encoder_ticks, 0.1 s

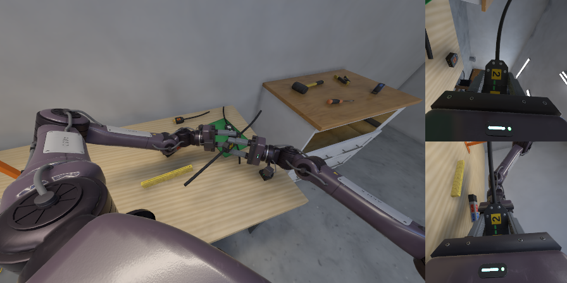R joints 65 26 -86 84 -12 41 -26, 481 158 1014, -18 98 -4, 7 5 100, 49. L joints 76 73 -115 103 31 39 -8, 521 166 1011, 41 -91 4, 7 7 99, 50. Torso joints 722. Base. Head 29 47. Camera 126 41 1433, 60 33 -73, 49 -87 0
2790,2347,1064,3002,1909,2511,1748,49,2912,2875,736,3215,2395,2486,1954,50,722,0,0,2048,2379,2580

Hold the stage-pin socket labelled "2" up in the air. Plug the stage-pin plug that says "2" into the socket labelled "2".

2785,2355,1072,2994,1916,2500,1753,39,2908,2881,734,3215,2401,2511,1954,40,722,0,0,2048,2378,2580
